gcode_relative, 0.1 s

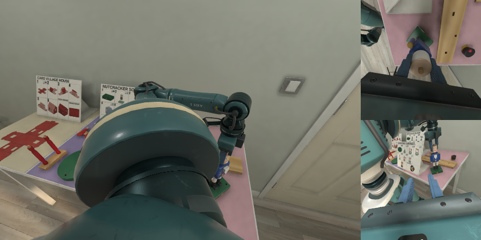R 294 -103 327, -26 93 -26, 96 27 -1, 34. L 285 339 221, 0 0 -100, 69 72 1, 41. Base. Head 74 37. Camera 53 84 618, 22 77 -61, 96 -27 0

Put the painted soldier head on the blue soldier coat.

T2 G91 G1 X0.1 Y0.1 Z-2.3 A0.0 B0.0 C0.0 S30.6
